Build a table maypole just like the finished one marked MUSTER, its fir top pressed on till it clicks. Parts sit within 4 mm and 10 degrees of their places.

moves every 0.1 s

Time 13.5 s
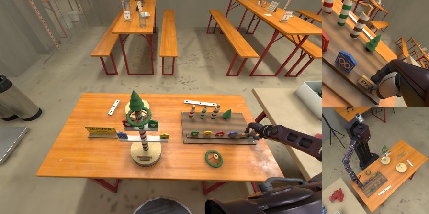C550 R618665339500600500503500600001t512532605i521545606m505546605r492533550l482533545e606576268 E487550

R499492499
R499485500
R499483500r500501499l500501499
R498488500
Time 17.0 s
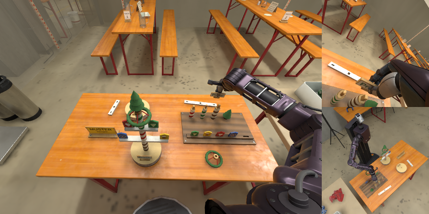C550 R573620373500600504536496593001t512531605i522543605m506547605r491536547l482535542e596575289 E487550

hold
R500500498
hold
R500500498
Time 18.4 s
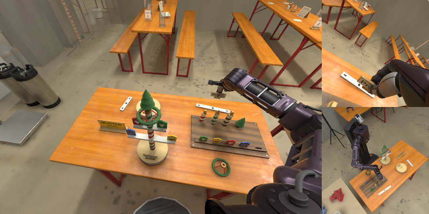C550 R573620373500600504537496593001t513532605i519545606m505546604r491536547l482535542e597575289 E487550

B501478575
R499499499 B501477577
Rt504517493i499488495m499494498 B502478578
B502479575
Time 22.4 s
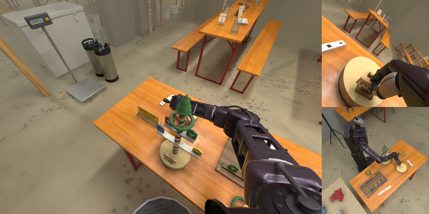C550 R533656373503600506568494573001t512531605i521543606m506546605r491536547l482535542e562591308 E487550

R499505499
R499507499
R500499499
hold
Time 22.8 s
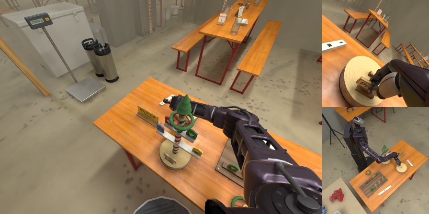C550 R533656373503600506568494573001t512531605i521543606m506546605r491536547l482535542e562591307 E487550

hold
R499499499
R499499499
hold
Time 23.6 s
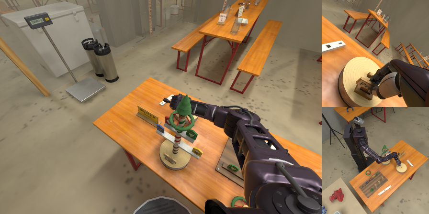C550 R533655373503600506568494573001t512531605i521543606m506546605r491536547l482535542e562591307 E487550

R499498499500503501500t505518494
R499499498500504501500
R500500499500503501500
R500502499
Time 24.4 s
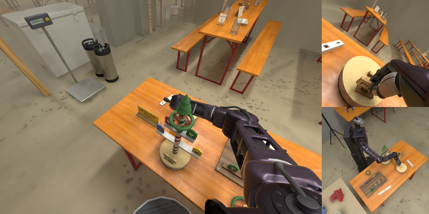C550 R533656373501600506571495570001t512531605i521543606m506546605r491536547l482535542e561591308 E487550

R500499499
hold
hold
hold
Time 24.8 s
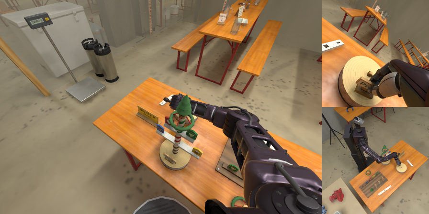C550 R534656373501600505571495570001t513531605i521543606m506547605r491536547l482535542e562591307 E487550

hold
hold
R499498499
R499497499
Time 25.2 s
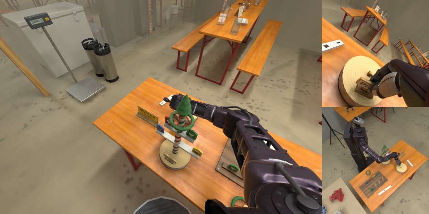C550 R533655373501600505571495570001t513531605i521543606m506546605r491536547l482535542e562591307 E487550

R500496500499501500500
R500497500498501501500
R499500499498501501500e499494504
R499502499e499494504
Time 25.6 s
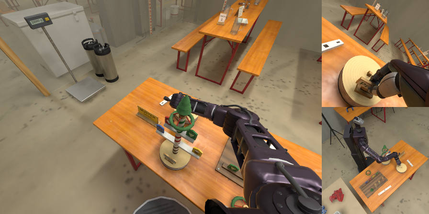C550 R533655373500600503572498569001t513531605i521543606m506546605r491536547l482535542e561590308 E487550

R500503499t505518493e499496503
R500504499
R499504499
R499504499
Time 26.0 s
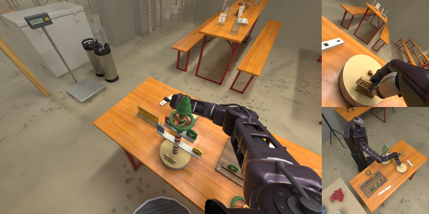C550 R534657373500600503572498569001t513531605i521543606m506547605r491536547l482535542e561589309 E487550

R499505499
R500505499
hold
hold
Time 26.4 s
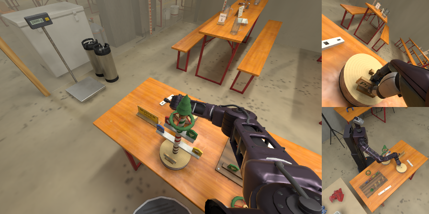C550 R534658373500600503572498569001t513531605i521543606m506547605r491536547l482535542e560590309 E487550

R499501499
Rt502509497i498496498m499497498
Rt500499500i500501500m500501500
Rt500497500i500502500m500502500
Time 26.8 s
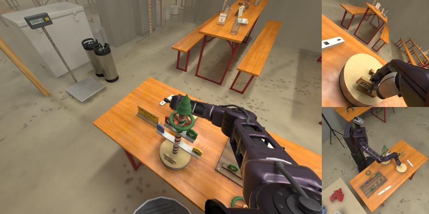C550 R534658373500600503572498569003t512530605i521545606m506548605r491536547l482535542e560590309 E487550

Rt500496500i500504500m501504500
Rt500491499i501513500m500510500r500499502l500499502
Rt500493499i500511499m500508500r500498503
Rt500496499i499507499m499504500r500498505l501498505
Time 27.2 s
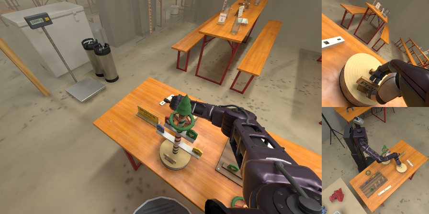C550 R534659373500600503572498569021t512523604i521555605m506556605r491534549l481534544e560590308 E487550

Rt500499500l501499503
Ri499500500
Rt500499500i500502500m500501500r500500502l500500501
R500492499t500488500i500512500m500512500l500500501
R500483499r500500502l500500501
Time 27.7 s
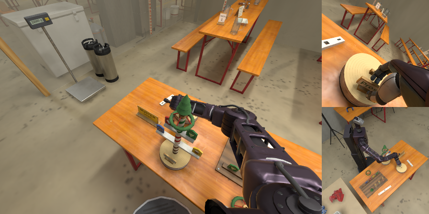C550 R534658373500600503572498569026t512520604i520559605m506559605r491534553l482533547e560590308 E487550

R510476495500498500500r500500502l500500501e520479503
R525474489500497500500l500500501e536468500
R541478482499496500500l500500501e547463493
R549484477499495500500l501500501e550471483
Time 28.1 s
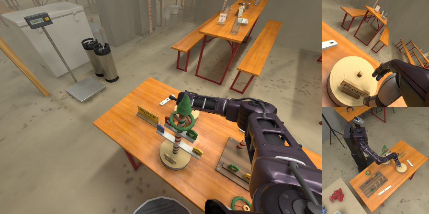C550 R542649369500600503569497572045t512511604i520568605m506568605r491534555l482533549e572580308 E487550

R552488475499495500500e550477475
R553489475499495500500
R552490476499495500500l500500501
R552490475499495500500
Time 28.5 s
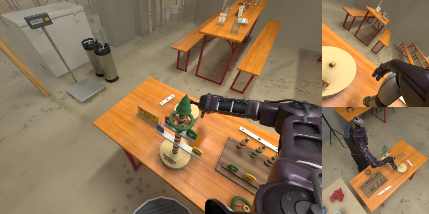C550 R562645360500600502564498577045t512510604i520568605m506568605r491534555l482533549e590572297 E487550

R550490474499495500500
R550489472499495500500
R548489470500495500500
R547489468500495500500
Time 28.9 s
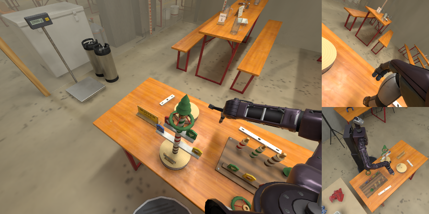C550 R581641350500600502559499581045t512510604i520568605m506568605r491534555l482533550e603565282 E487550

R546489466499495500500
R545490465499495500500
R543490463499495500500
R542490461500495500500
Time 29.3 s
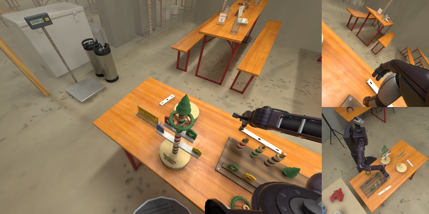C550 R599637336500600501553499585045t512510604i520568605m506568605r491534555l482533550e611555265 E487550

R540489460500495500500
R539489460499495500500
R538490459499495500500
R538490458499495500500
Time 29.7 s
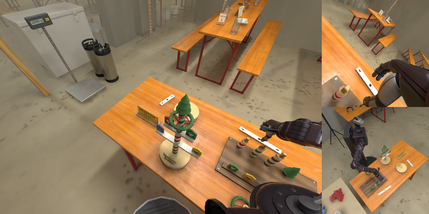C550 R615633320500600500547500588045t512510604i520568605m506568605r491534555l482533550e613545249 E487550

R537492459500495500500
R537494459500495500500
R530503467499496499500
R518514480
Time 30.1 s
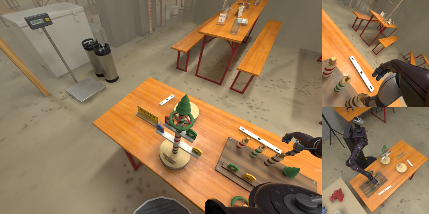C550 R629631305500600500541500591045t512510604i520568605m506568605r491534555l482533550e612538239 E487550

R506517493500499500500
R501511499500499500500
hold
hold
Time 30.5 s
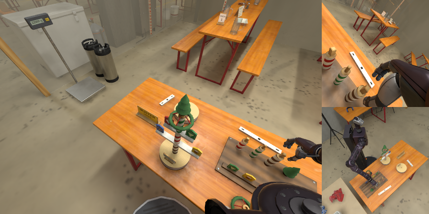C550 R631636303500600500540500592045t512510604i520568605m506568605r491534555l482533550e612542239 E487550

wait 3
R499499501
hold
hold
R499502501
R499511500500501500500
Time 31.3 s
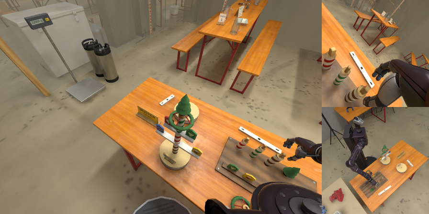C550 R631636303500600500540500592045t512510604i520568605m506568605r491534555l482533550e613542239 E487550

R498522500
R498530500
R498531501
R499525500
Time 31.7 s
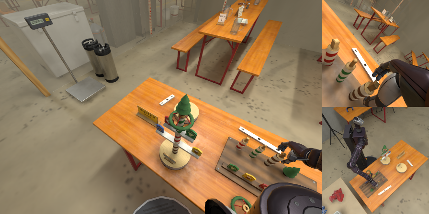C550 R631646303500600500541500591045t512510604i520568605m506568605r491534555l482533550e613551239 E487550

R499517500
R499508500
hold
hold
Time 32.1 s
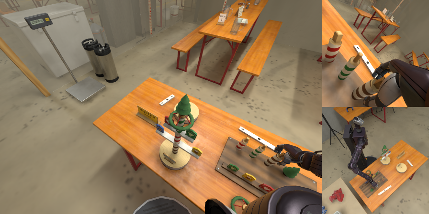C550 R631651303500600500541500591045t512510604i520568605m506568605r491534555l482533550e613556240 E487550

Rt500506500i500494500m500494500
Rt500512500i500488500m500488500
Rt500512500i500488500m500488500
Rt500502500i499500500m500499500
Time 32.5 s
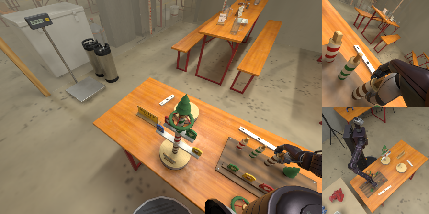C550 R631651303500600500541500591024t512520605i520557605m506557605r491534555l482533550e613556240 E487550

Rt501512497i499495499m499495498r500500499l500500499
R499500500t502523492i498490497m499489495r500500497l500500498
Rt504531487i498483495m499484493l501500498
Rt503528488m500485494l501500498
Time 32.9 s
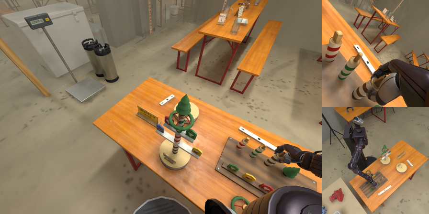C550 R631651303500600500541500591020t513524603i520557605m505556604r491534553l482533548e613556240 E487550

Rr500500498l501501498
Rr500500498
Rm499485494r500500498l500500498
Rr500500498l500500498
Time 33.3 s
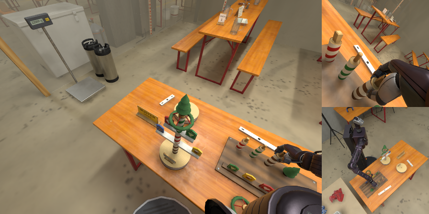C550 R631651303500600500541500591020t513524604i520557605m505556605r492534551l482534546e613556240 E487550

R498497500
R498494500i498484495r500501498l500500498
R499488500
R499481500
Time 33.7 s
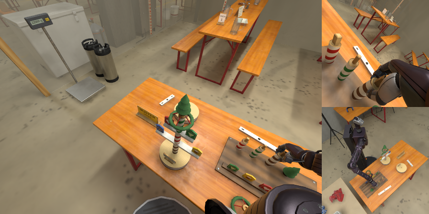C550 R631648303500600500541500591019t513524604i520557605m505556605r492535549l482534544e613554239 E487550

R499481500
Rt502527489i498485495r500501499l500501499
hold
hold
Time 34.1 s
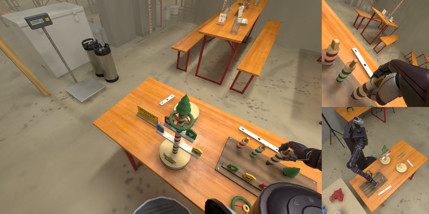C550 R631644303500600500541500591019t512524604i520557605m505556605r492535548l482535543e613549239 E487550

R498494515500504500500t502525490i498486496m500487495r500501499
R497489529500508500500t502524490
R494491545500512500500t502524491
R494497554500513500500t502523491i499487496
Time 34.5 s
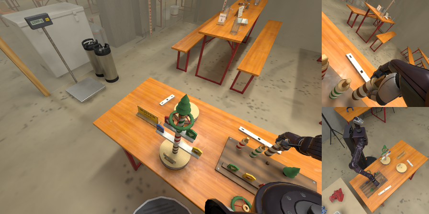C550 R630642315500600500551500586020t512524604i520557605m505556605r492536547l482535543e614549246 E487550

R492500559500513500500m500488495
R491500559500513500500t502522492
R486498557501512500500i498488496
R480496556501510499500t502521492
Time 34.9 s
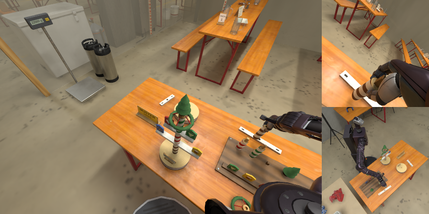C550 R626642338499600500564501577020t512524604i520556605m505556605r492536547l482535543e611555263 E487550

R470494550501508499500m500489496
R462493543501507499500
R455492538501505500500t502523491i498488496m500488495e485509534
R452492534501503500500t503524491i498487496
